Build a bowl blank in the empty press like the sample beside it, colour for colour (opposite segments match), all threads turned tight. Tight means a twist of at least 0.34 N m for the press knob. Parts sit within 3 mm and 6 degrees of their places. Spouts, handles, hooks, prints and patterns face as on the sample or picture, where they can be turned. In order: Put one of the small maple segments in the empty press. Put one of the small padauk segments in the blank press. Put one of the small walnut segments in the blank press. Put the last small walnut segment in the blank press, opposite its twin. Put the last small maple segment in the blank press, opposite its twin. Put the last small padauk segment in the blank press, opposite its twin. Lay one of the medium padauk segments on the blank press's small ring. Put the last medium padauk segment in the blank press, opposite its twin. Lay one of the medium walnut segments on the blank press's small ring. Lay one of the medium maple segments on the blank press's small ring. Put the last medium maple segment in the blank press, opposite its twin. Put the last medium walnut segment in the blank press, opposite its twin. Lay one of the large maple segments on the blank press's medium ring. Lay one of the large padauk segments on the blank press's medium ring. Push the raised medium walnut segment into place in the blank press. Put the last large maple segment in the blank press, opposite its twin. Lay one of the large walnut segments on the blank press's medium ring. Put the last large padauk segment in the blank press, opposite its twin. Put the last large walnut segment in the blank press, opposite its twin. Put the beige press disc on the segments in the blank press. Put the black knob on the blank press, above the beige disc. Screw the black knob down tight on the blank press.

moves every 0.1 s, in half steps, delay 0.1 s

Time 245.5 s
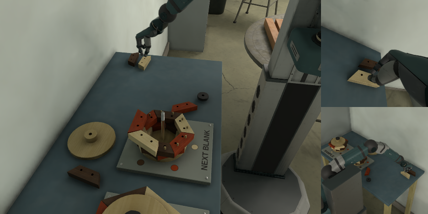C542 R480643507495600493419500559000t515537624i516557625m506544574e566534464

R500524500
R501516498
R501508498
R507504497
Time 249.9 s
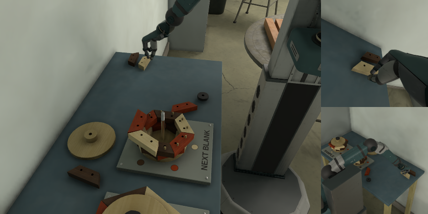C542 R487644505495600493419500559000t515538624i516556625m506544574e568529463

hold
hold
R486492503
R471486508
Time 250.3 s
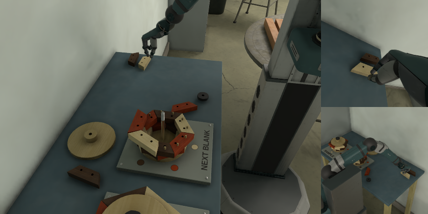C542 R487643505495600493419500559000t515538624i516556625m506544574e569528463

R464494508
R468506506499500502500
R482508503
hold
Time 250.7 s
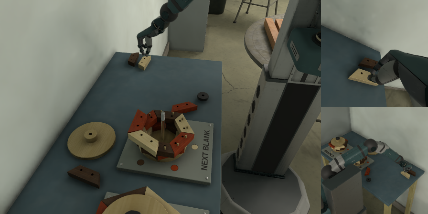C542 R481642506495600493419500559000t515538624i516556625m506544574e567532463

hold
R500500500
R499502502
R500512500
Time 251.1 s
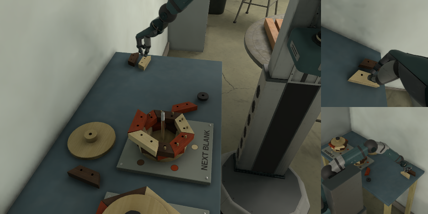C542 R480642507495600493419500559000t515538624i516556625m506544574e567533463

R500524500
R501528498
R500524500
R500516500
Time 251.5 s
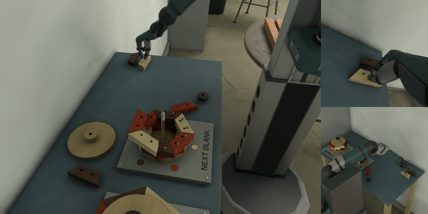C542 R480646507495600493419500559000t515538624i516556625m506544574e566536464

R502510501
R508506498
R517506496
R525504494501500498500
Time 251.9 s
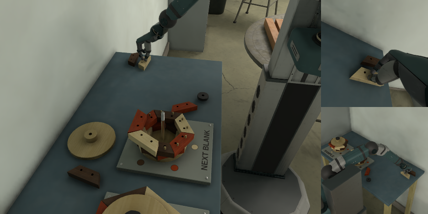C542 R480648506495600493419500559000t516539624i516556625m506544574e565537464

R532504494t499498500
R529504495
R522504495i500499501
R514502497
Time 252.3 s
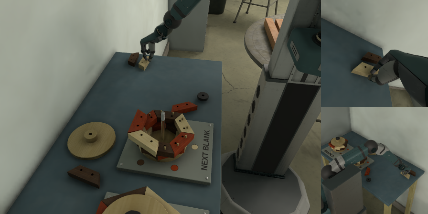C542 R485648505495600494419500559000t515537624i516557625m506544574e567533464

R508496498
R504480500
R502464501
R500470500
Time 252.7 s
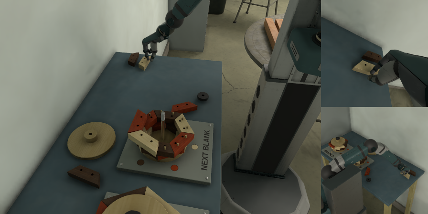C542 R487646505495600493419500559000t515537624i516556626m506544574e568531464

R500488500
hold
hold
R486492503
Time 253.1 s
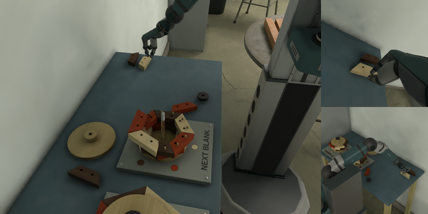C542 R487643505495600493419500559000t515537624i516556626m506544574e569528463

R472484506
R467494507
R471506505499500502500
R482508503
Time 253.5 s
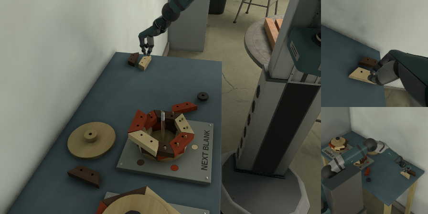C542 R482641506495600493419500559000t515537624i516556626m506544574e568530463

hold
hold
R500500500
R500500500503498499500t500495500i499506499
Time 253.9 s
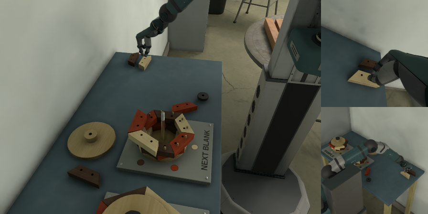C542 R480642506495600493419500559000t515537624i516556626m506544574e567533463

R501496498515484502500t500483500i499518499
R500492496527472506500t500479500i499522499
R502504494532470506500
R502516494528474504500i500508500
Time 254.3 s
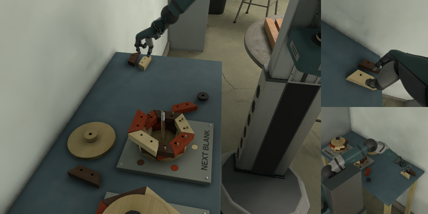C542 R480641506493600505412491547024t515520624i515574625m506544574e567531463

R502518497516484501500
R501506498507494500500
hold
hold
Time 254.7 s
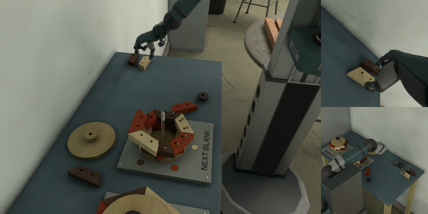C542 R480644506491598515408486537031t515515624i515579625m506544574e566532462

R498512499507492497500
R499526497515484495500t500506500i500495500
R499534497512486496500
R501532498507492497500i500495500
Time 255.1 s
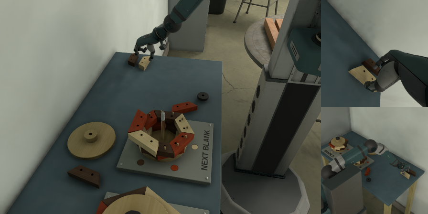C542 R480647506492598520406486530027t515518624i515576625m506544574e566534462

R500526500t500504500i500496500
R500520500i500496500
R500510500t500503500i500496500
Rt500503500i500496500
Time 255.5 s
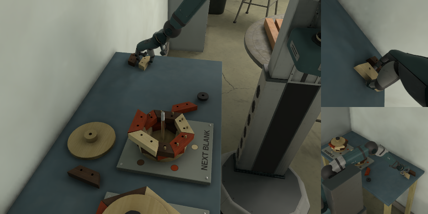C542 R480652506492597522405486527021t515522624i515572625m506544574e564538463

Rt500499500i500499500
Rt500501500i500498500m500500498
R501500498506494499500m500500497
R499500497514486497500t500503500i500497500
R500502496527476496500i500496499m500500498
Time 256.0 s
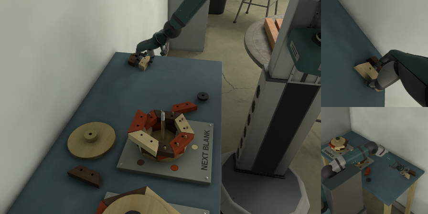C542 R480652506492597523404486526020t515523624i515571626m506544573e564538463

R502504494537468495500
R503504492543464496500
R503504492543466499500
R503504492535474501500
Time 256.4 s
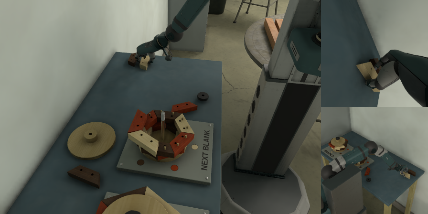C542 R480652506488589543401486502019t515523625i515570625m506544571e564538461

R502502497524484503500
R501500498512492503500
hold
R500500500500500500500
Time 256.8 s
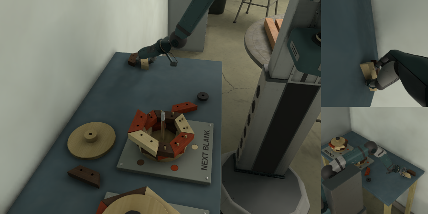C542 R480652506480580557402486486019t515523625i515570625m506544571e563539461

hold
Rt500506499i501495499
Rt501514497i502487497m500500499
Rt502523494i503479494m500500497
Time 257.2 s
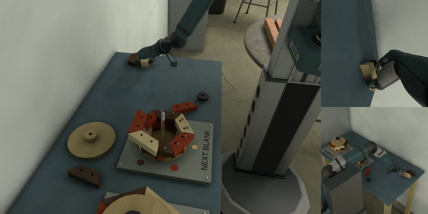C542 R480652506480580557402486486019t515523625i515570625m506544571e563539461

Rt502527492i503475492
R500498500i503475492m500500497
R501486498m500500497
R503468492m500500497
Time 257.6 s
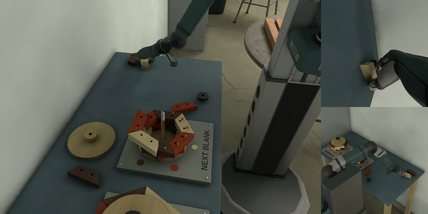C542 R480652506480580557402486486017t515525624i515568625m507544568e563539461

R508444472500496500500m500500497
R516428449500494500500
R525424419500488500500
R536432395501486498500t502527491m500501499
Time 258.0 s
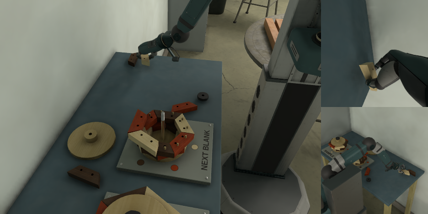C542 R482642500479580557402486483017t515524625i515568625m507544564e565529457

R540444378501482498500
R540456374499480497500
R542466370498480499500
R541472368498478499500
